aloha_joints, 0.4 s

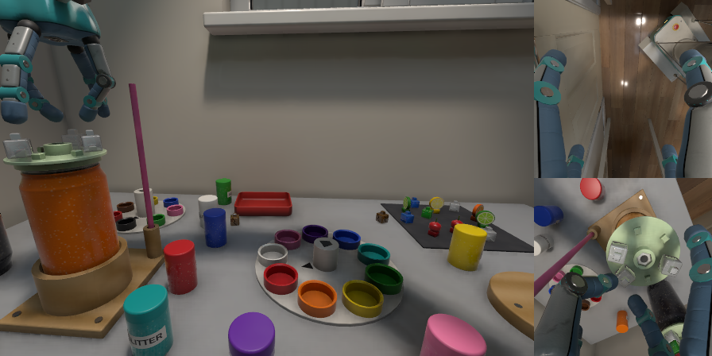R joints 103 36 -77 75 105 -93 4, 517 -88 228, 1 0 -100, 56 83 1, 18, tips 0 -16 122, 76 0 121, 0 16 122, -75 0 122. L joints 96 71 -52 107 -64 113 -25, 389 266 340, 0 0 -100, 0 -100 0, 126, tips 0 73 123, 73 0 123, 0 -73 123, -73 0 123. Torso joints 393. Base. Head -42 16. Camera 147 -62 232, 71 -64 -28, -67 -74 0
[1.678, 1.236, -0.905, 1.862, -1.118, 1.971, -0.434, 1.00, 0.000, 0.073, 0.123, 0.073, 0.000, 0.123, 0.000, -0.073, 0.123, -0.073, 0.000, 0.123, 1.803, 0.631, -1.343, 1.303, 1.825, -1.630, 0.074, 0.14, 0.000, -0.016, 0.122, 0.076, 0.000, 0.121, 0.000, 0.016, 0.122, -0.075, 0.000, 0.122, 0.393, 0.000, 0.000, 0.000, -0.732, 0.279]

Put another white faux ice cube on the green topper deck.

[1.678, 1.235, -0.906, 1.864, -1.118, 1.970, -0.432, 1.00, 0.000, 0.073, 0.123, 0.073, 0.000, 0.123, 0.000, -0.073, 0.123, -0.073, 0.000, 0.123, 1.875, 0.756, -1.317, 1.401, 1.892, -1.707, 0.122, 0.18, 0.000, -0.018, 0.123, 0.094, 0.000, 0.110, 0.000, 0.017, 0.123, -0.093, 0.000, 0.111, 0.394, 0.000, 0.000, -0.001, -0.731, 0.279]
